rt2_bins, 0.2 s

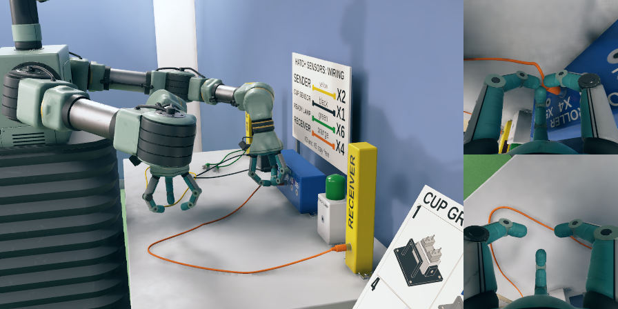R 328 -193 68, 0 1 -100, 88 48 0, 45, tips 0 -30 132, 26 15 133, -26 15 132. L 616 -46 46, 8 -20 -98, 49 86 -14, 7, tips 0 13 134, 9 -5 132, -10 -6 133. Base. Camera 234 -1381 530, 19 94 -27, 98 -21 -3

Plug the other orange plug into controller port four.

0 128 128 128 128 128 128 175 128 128 128 128 128 128 128 128 128 128 128 128 128 128 128 217 128 132 128 131 126 128 124 125 128 128 128 128
